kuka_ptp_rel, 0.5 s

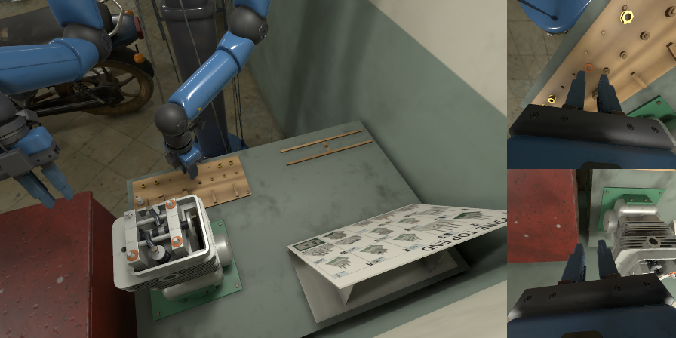R joints 12 6 113 14 -98 -30, 527 -257 275, 39 16 -91, -39 92 0, 23. L joints -44 6 75 0 -81 -5, 356 -53 48, 0 -1 -100, 75 66 0, 23. Torso joints 817. Base. Camera 803 72 714, -54 9 -84, 15 99 1

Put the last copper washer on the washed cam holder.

R: PTP_REL {A1 -0.02, A2 -0.05, A3 0.13, A4 -0.01, A5 -0.05, A6 0.03}
L: PTP_REL {A1 -1.13, A2 0.09, A3 -2.64, A4 -0.40, A5 2.01, A6 1.14}
